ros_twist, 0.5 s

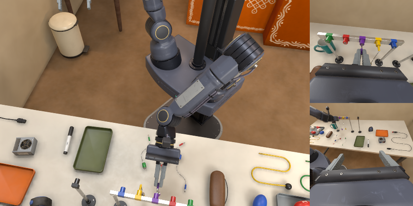R 358 -412 402, 55 67 -50, 77 -64 -1, 110. L 584 333 216, 70 50 -50, 58 -81 0, 6. Camera 783 520 1090, -39 -41 -83, -72 69 0

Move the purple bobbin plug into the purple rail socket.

right_twist: {linear: {x: 0.000, y: 0.000, z: 0.000}, angular: {x: 0.00, y: 0.00, z: 0.00}}
right_gripper: {position: 0.110}
left_twist: {linear: {x: 0.010, y: 0.007, z: -0.003}, angular: {x: 0.00, y: 0.00, z: 0.00}}
left_gripper: {position: 0.000}
